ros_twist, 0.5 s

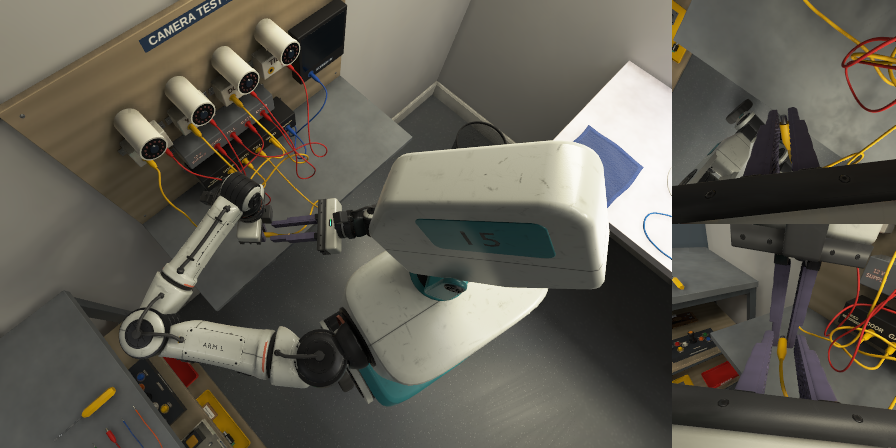R 370 185 152, 49 80 -34, 85 -52 0, 28. L 392 223 129, 0 0 -100, 85 -52 0, 13. Base. Camera 53 242 1038, 27 -21 -94, -51 -86 4

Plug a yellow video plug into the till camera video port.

right_twist: {linear: {x: 0.011, y: 0.018, z: -0.049}, angular: {x: 0.03, y: 0.00, z: 0.02}}
right_gripper: {position: 0.028}
left_twist: {linear: {x: 0.000, y: 0.000, z: 0.000}, angular: {x: 0.00, y: 0.00, z: 0.00}}
left_gripper: {position: 0.000}
cmd_vel: {linear: {x: 0.000, y: 0.000}, angular: {z: 0.000}}
